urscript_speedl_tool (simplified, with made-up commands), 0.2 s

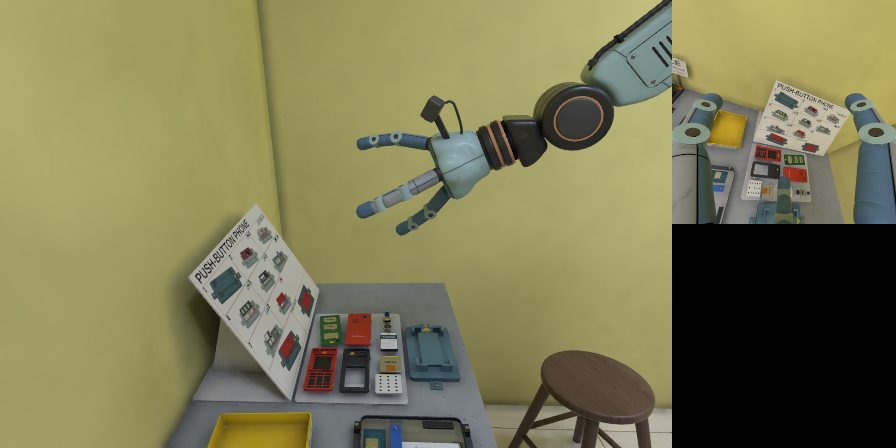R 53 163 570, -88 40 26, 29 3 96, 142, tips 0 -82 147, 71 41 147, -71 41 147. Base. Camera 573, -2 34 94, 100 6 0

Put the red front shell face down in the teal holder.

speedl(in_tool([0.000, 0.000, 0.000, 0.00, 0.00, 0.00]), a=5)
rq_move(0)
set_thumb([0.000, 0.000, 0.000])
set_index([0.000, 0.000, 0.000])
set_middle([0.000, 0.000, 0.000])
set_base([0.103, -0.142, 0.26])
